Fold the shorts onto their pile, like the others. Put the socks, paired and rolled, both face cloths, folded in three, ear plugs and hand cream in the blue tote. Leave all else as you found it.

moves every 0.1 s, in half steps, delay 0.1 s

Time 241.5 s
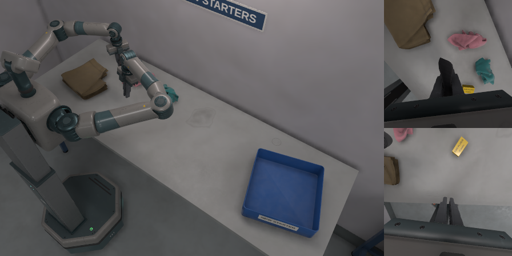C551 R414818562487599497572508431008e468766494 L394827636500600500586500550017e309766642

R534488506506482480500
R525490506504486484500
R517492503503492489500
hold
R503496500500498497500
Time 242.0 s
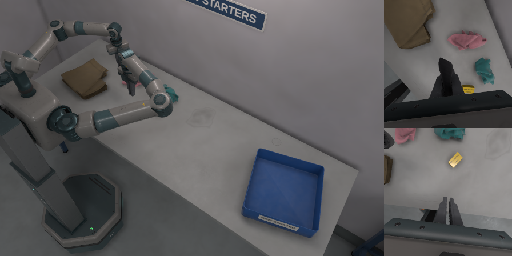C551 R421817563498600500580501439008e468764494 L394827636500600500586500550017e309766642

R499498499
hold
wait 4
B500498500
B500495500
B500490500
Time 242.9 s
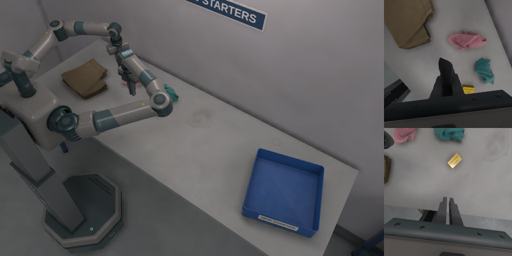C551 R421817563500600500580500440008e468764494 L394827636500600500586500550017e309766642

B500484500
B500479501
B500475501
B500470500
B500465500
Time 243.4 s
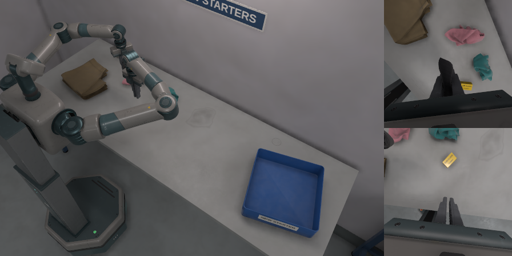C551 R429817557500600500580500440008e475764489 L402827630500600500586500551017e316766637

B500461501
B499457501
B499453501
B500450501
B500446501
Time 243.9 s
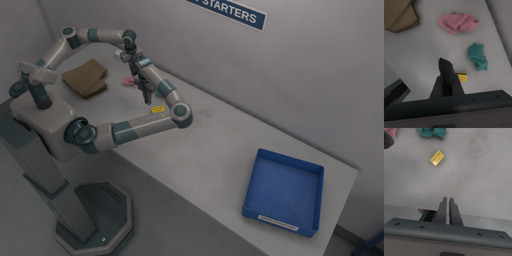C551 R447817544500600500580500440008e492764476 L419827616500600500586500551017e332766624

B500442501
B500439501
B500436501
B499434501
B499431501
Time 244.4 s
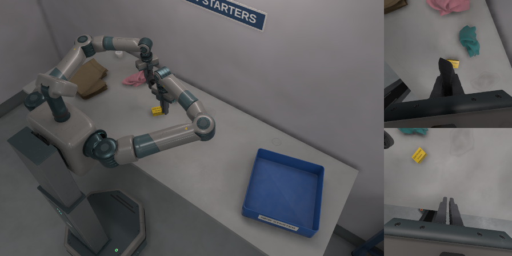C551 R472817526500600500581500441008e517764459 L444828598500600500586500551017e356766606

B500429501
B500427502
B500426502
B499425501
B500424501
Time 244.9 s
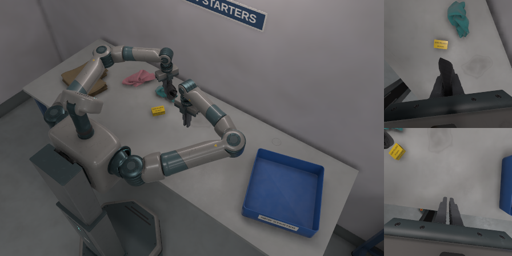C551 R502817504500600500581500441008e547764437 L474828576500600500586500552017e386766583

B500423501
B500423502
B499424502
B499424501
B499424501
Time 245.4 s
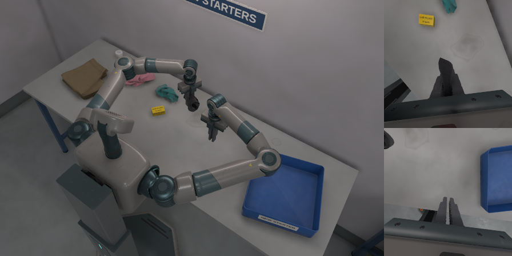C551 R535817480499600500581500442008e579764414 L506828552500600500585500552017e417766559

B500425501
B500427501
B500429501
B500431502
B500433502
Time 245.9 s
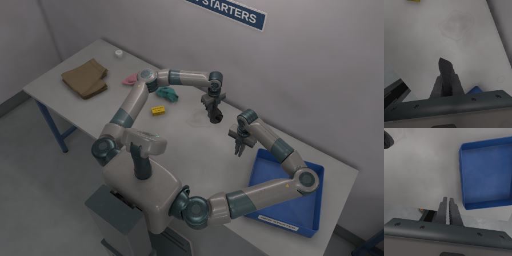C551 R569817456499600500581501442008e617764388 L540828528500600500585500552017e454766532

B499435501
B499438501
B500441501
B500445501
B500448501
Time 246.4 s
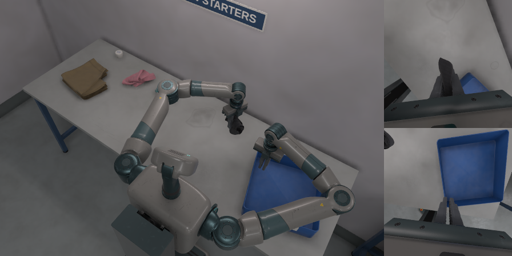C551 R592817439499600500582501442008e638764373 L563827511500600500585500553017e475766517

B500452501
B500456501
B499461500
B500465500
B500469501
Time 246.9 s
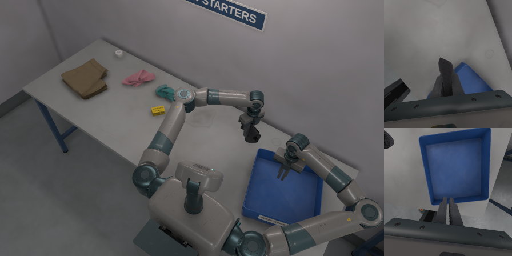C551 R611817426499600500582501442008e658764359 L582828497500600500585500553017e495766502

B500473501
B500478500
B500483500
B500488501
B500493501
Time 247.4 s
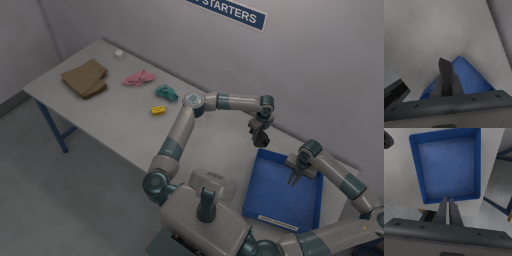C551 R621817419499600500582501443008e669764352 L591828491500600500585500553017e505766495

hold
hold
hold
hold
hold
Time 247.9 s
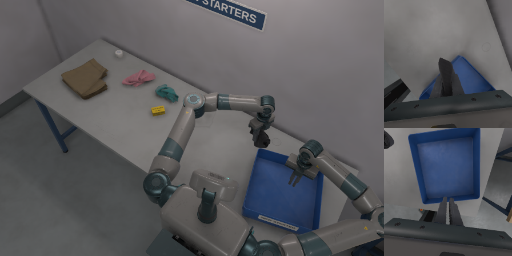C551 R621817419500600500582500443008e670764351 L592827491500600500585500553017e506766494

hold
hold
hold
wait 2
R504498493501498499506 L510504493501496499500
R511498489501496499515 L527510487503490497500
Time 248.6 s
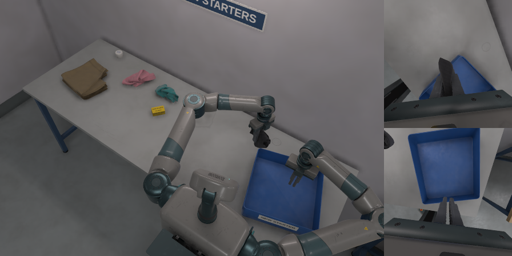C551 R621817419499600500582500443009e670764351 L592827490500600500585500553017e507766494

R521498482503494497500 L547518479504484496500
R530498476504492499509 L561524474506480494500
R534498475506492497500 L567532471506476494500
R534498475506490497511 L568536469507474493500
R533498476504490496500 L567540471507472493500
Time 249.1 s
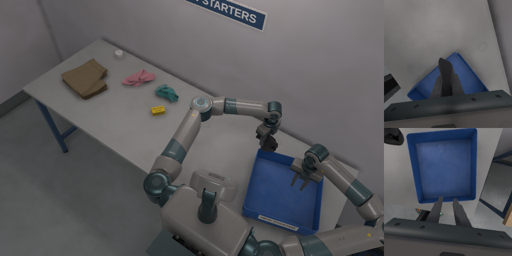C551 R627817415501600503585501447043e672765345 L602832486502600503577497563017e514768491

R530498476504490496512 L564544476509470492500
R526498480504490496500 L558552479507470490500e548528475
R520498483506490494505 L551560483509468489500e543530478
R513498490504490496500 L540568489507472490500e533532482
R506496494504492496500 L527574496507478493500e530542485
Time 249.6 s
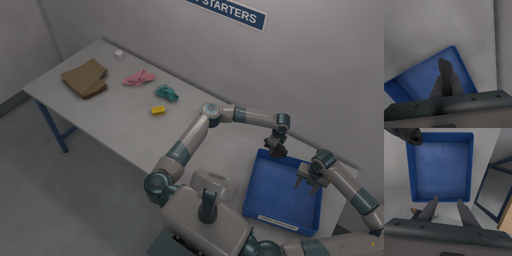C551 R633817411503600506588500453060e673767337 L615843482506599509562489577017e525773486

L516580499e520550489
L510582501e516552490
L506582503
L504582504
L504582504
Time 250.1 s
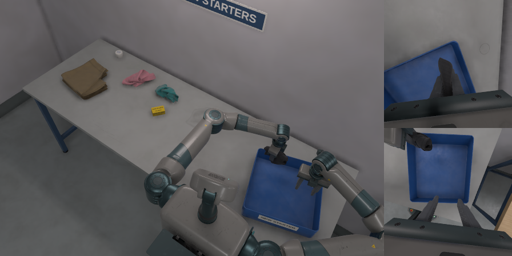C551 R634817411504600508590500455060e673767335 L619861482507599511556486581017e530783483

L504582504
L503582503
L503580503501498499500e513550485
L503572500509496494500e506540489
L503558497518496487500e497528497
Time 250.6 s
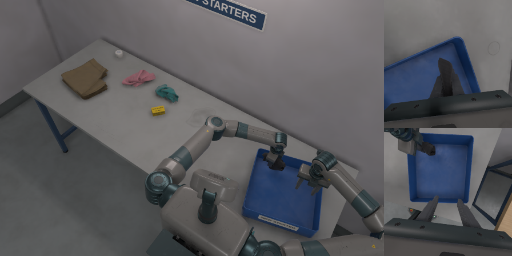C551 R634817411504600508590500455060e673767335 L620877483507599512556486582017e531792481

L500546489527494482500e489530503
R497498497 L496536479530496479500e472582503
L492526472531494478500e458650488
L489516472531494478500e451688470
L486508477530492479500e459670459
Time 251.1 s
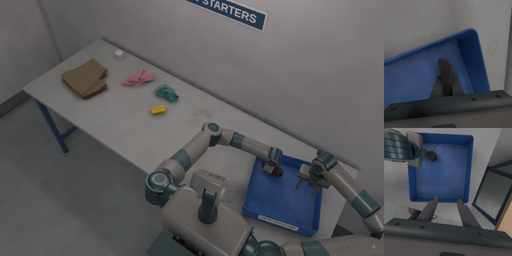C551 R634817411504600508590500455060e673767335 L620886479518594529551466579017e528804481

R497498500 L486502483526492483500e471630456
L489498489520492489500e483584466
hold
hold
hold
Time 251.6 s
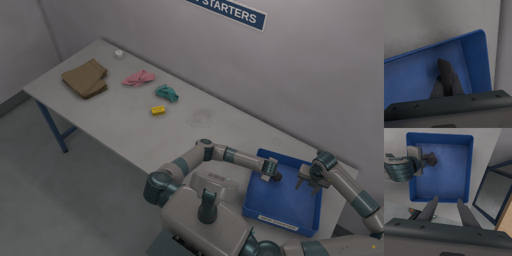C551 R634817411504600508590500455060e674767334 L619887476525587543544450575017e521830475

hold
hold
L497496497500500500508e500508494
L497494497500500500523e500514492
L499492499e497518489
L497490500500500500524e497518489
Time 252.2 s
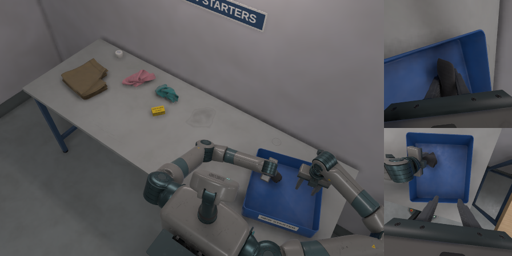C551 R634817411504600508590500455060e673767335 L618886476525587543544450575040e521831474

L497488500e499518487
L497488500501500499511e500518489
Le500518489
L499492499e500518489
L497494500500500500500e501512490
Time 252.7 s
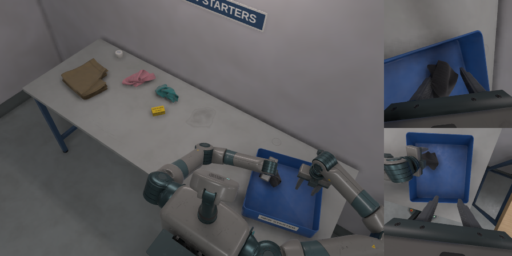C551 R634817411504600508590500455060e674767335 L618885476525587543544450575075e521835472

hold
hold
hold
hold
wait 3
L494486491499502501503e500510492
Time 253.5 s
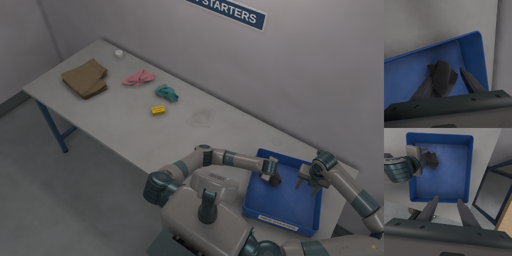C551 R634817411504600508590500455060e674767335 L618884476525587543544450575075e520836471

L489470483497504500507e502516487
L485452473496504501500
L479440467494506503503
L478434466491508506500
L478430463489512508500
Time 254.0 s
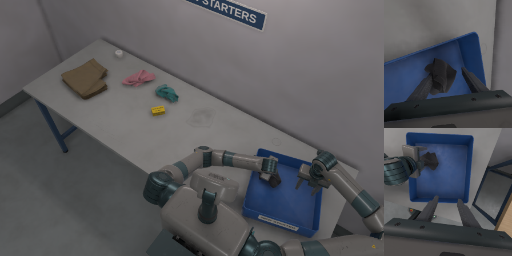C551 R634817411504600508590500455060e674767335 L617878473525588541546452575085e520838470

L479428464486518511500
L479426464484524515503e518456519
L479428464481528518500e520450520
L480426466480530520500e522444520
L480426466479530518500e520430526
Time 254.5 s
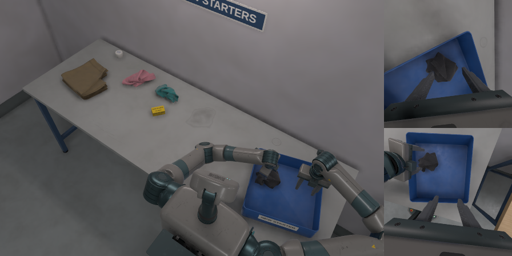C551 R634817411504600508590500455060e674767335 L613864465523593529559463572088e523831473

L480426469479528518500e518414533
L483436474481524515500e512416533
L485450481487518513500e510432524
L490468490491510508500e507458513
L494482494
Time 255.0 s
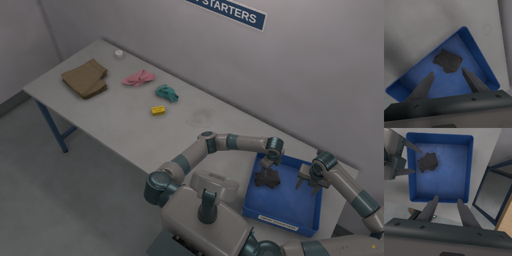C551 R634817411504600508590500455060e674767335 L610851460515598513575480563088e526817478

hold
hold
hold
L503506506499508501507e499484507
L510516513499518504515e498468513
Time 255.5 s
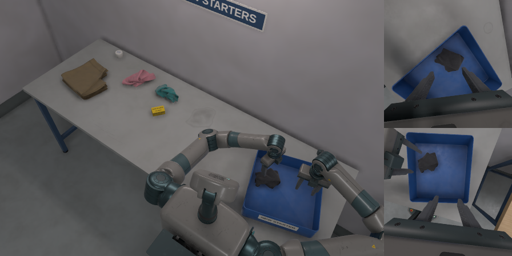C551 R634817411504600508590500455060e674767335 L609849459513599511577483562088e526814479

L518528521496530507500e503456514
L524536524496536510508e508456509
L525546526496540510500e516472499
L522552523496542510508e517488492
L517558520496544510500
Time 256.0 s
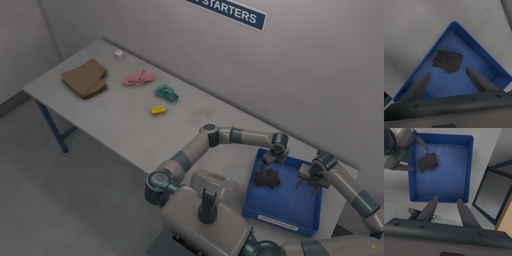C551 R634817411504600508590500455060e674767335 L614856463509599506589490544120e527807481

L514560517494544511508
L508564511494544511500
L506568509496542510500
L501574504496530507500
L499578501499518504500
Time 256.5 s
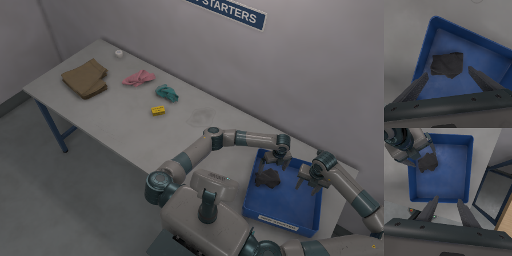C551 R634817411504600508590500455060e674767335 L617870466501600500599499515127e531808478

L497570500
L497554497
L496532499
hold
L497504500
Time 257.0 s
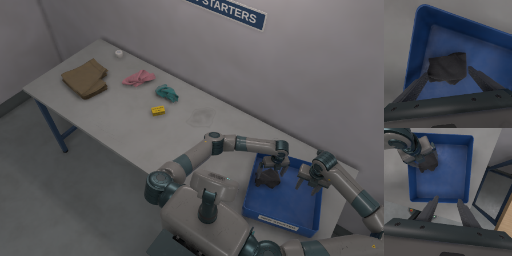C551 R634817411504600508590500455060e674767335 L617882466500600500600500510127e532815475

hold
hold
hold
L499504499
L500510500
L501520499
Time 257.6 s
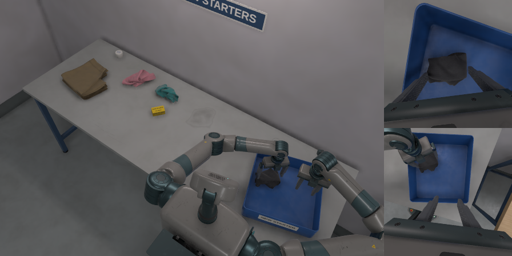C551 R634817411504600508590500455060e674767335 L617882466500600500600500510127e532815475

L503526500
L503530500
L503530500
L503526500
L500520500e507502493
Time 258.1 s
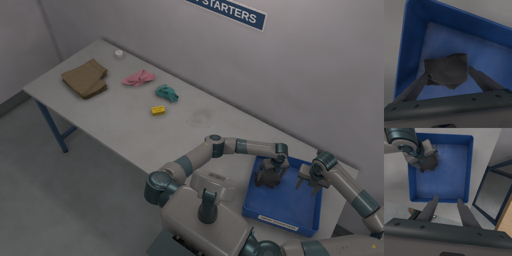C551 R634817411504600508590500455060e674767335 L618888466500600500600500510127e533818473

hold
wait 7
L499500499
hold
hold
hold
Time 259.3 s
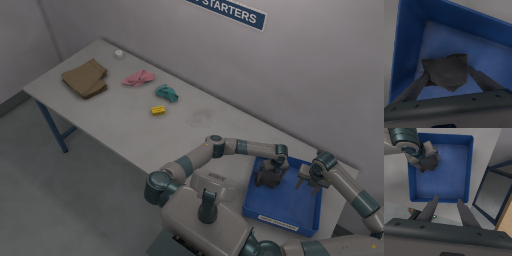C551 R634817411504600508590500455060e674767335 L618890466500600500600500510127e533818472

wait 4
L500498500501500499493
L503498500
L504498501501500499492
L506500500
L506500500499500499492
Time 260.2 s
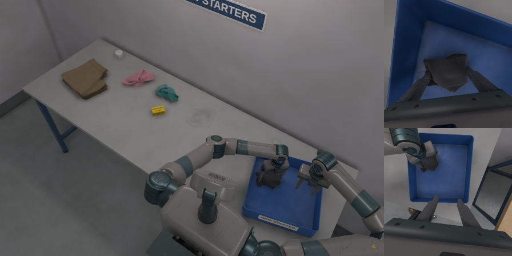C551 R634817411504600508590500455060e674767335 L619890467500600500600500510112e534818472

L506500500
L507498501499500499492
L508498500
L508500500501500499492
L508500500
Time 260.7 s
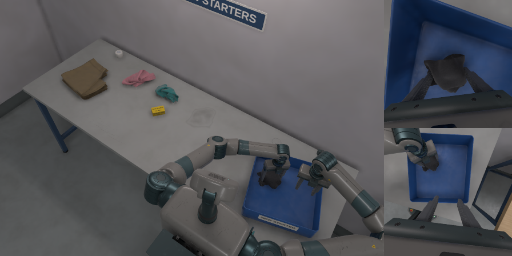C551 R634817411504600508590500455060e674767335 L621890467500600500600500510089e536817470

L508500500501500499492
L507498501
L507500501500500500492
L507500501
L508500500499500499492
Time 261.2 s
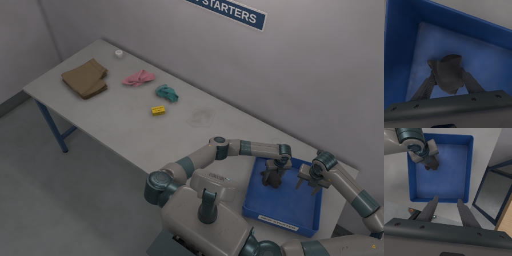C551 R634817411504600508590500455060e674767335 L623890467499600500600501510073e538817469

L507498499500500497500
L507498499500500497492
L508500500
hold
hold
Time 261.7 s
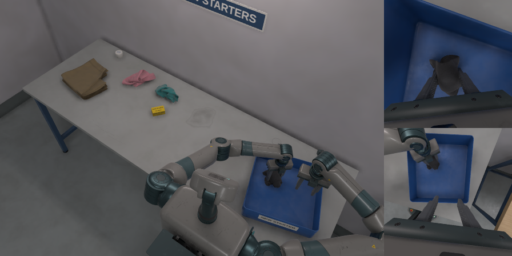C551 R634817411504600508590500455060e674767335 L625890467500600500600500510058e539816467

hold
hold
hold
L497500500500500500493
hold
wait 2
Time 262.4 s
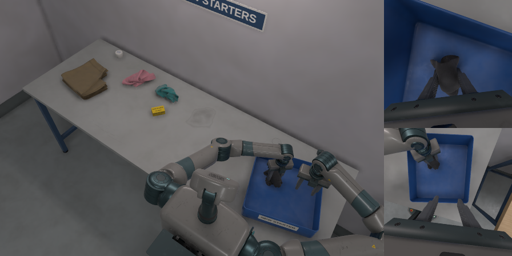C551 R634817411504600508590500455060e674767335 L625890467499600500600501510052e540816467

L499500499501500499493
hold
L499500499501500499492
hold
L497500500
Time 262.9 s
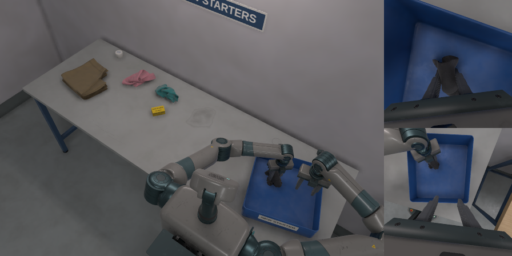C551 R634817411504600508590500455060e674767335 L625890467500600500600500510038e540816467

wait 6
L497494500
L497486500
L497476500
L497470500
L497468500
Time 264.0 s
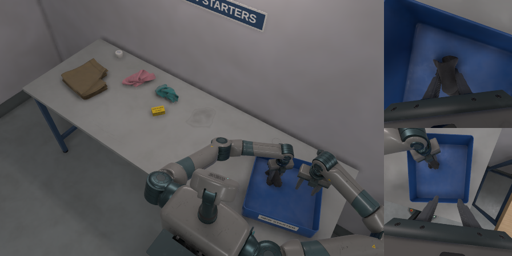C551 R634817411504600508590500455060e674767335 L625889467500600500600500510038e540816467

L499472504
L501480513
L505486523
L508492528
L510494530
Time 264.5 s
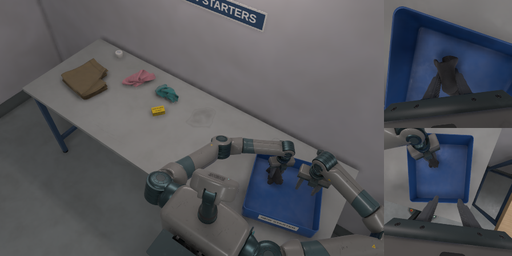C551 R634817411504600508590500455060e673767335 L626884469500600500600500510038e541813468

L510496530
L510496530
L508496531
L505498531
L500500528
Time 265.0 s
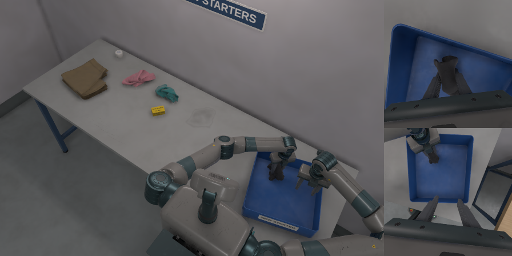C551 R634817411504600508590500455060e674767335 L629884475500600500600500509038e544811466

L494502523
L487508513
L480516506
L476520498
L472522497
